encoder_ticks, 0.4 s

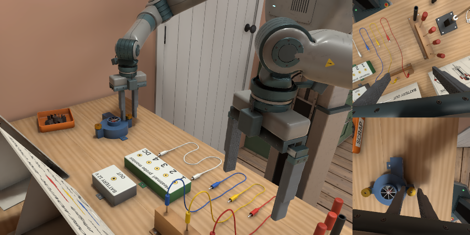R joints 54 41 -81 91 63 -76 -44, 583 -261 852, 0 0 -100, -99 -10 0, 36. L joints 50 57 -48 100 70 -99 33, 579 428 1036, 0 0 -100, 0 100 0, 128. Torso joints 887. Base. Camera 915 746 1396, -42 -78 -46, -89 45 5
2668,2514,1131,3086,2760,1178,1543,36,2614,2695,1500,3181,2849,919,2426,128,887,0,0,2048

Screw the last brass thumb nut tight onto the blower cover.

2734,2518,1025,3086,2800,1235,860,36,2613,2695,1499,3180,2848,920,2426,128,887,0,0,2048
